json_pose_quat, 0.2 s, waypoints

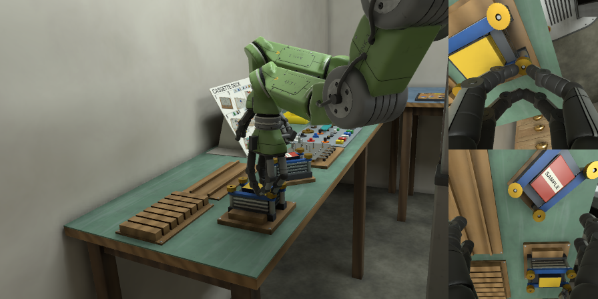R 415 -197 151, 0 0 -100, -100 0 0, 126, tips 18 -80 143, 18 80 143, -18 80 143, -18 -80 143. L 294 60 101, 4 7 -100, -90 43 -1, 8, tips 18 10 147, 18 -13 147, -18 -5 145, -18 5 145. Base. Camera -89 858 464, 50 -82 -28, -86 -50 -7
{"right": {"position": [0.415, -0.197, 0.151], "rotation": [0.001, 0.708, -0.706, 0.000], "gripper": 0.126, "thumb": [0.018, -0.080, 0.143], "index": [0.018, 0.080, 0.143], "middle": [-0.018, 0.080, 0.143], "ring": [-0.018, -0.080, 0.143]}, "left": {"position": [0.294, 0.060, 0.101], "rotation": [0.038, -0.533, 0.845, 0.019], "gripper": 0.008, "thumb": [0.018, 0.010, 0.147], "index": [0.018, -0.013, 0.147], "middle": [-0.018, -0.005, 0.145], "ring": [-0.018, 0.005, 0.145]}, "base": [0.000, 0.000, 0.000]}

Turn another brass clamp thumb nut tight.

{"right": {"rotation": [0.002, 0.708, -0.706, -0.001], "index": [0.018, 0.080, 0.144], "middle": [-0.018, 0.079, 0.144], "ring": [-0.018, -0.079, 0.144]}, "left": {"position": [0.300, 0.055, 0.093], "rotation": [0.046, -0.304, 0.951, 0.016], "gripper": 0.000, "thumb": [0.018, -0.018, 0.130], "index": [0.018, 0.025, 0.122], "middle": [-0.018, 0.029, 0.121], "ring": [-0.018, -0.029, 0.121]}}
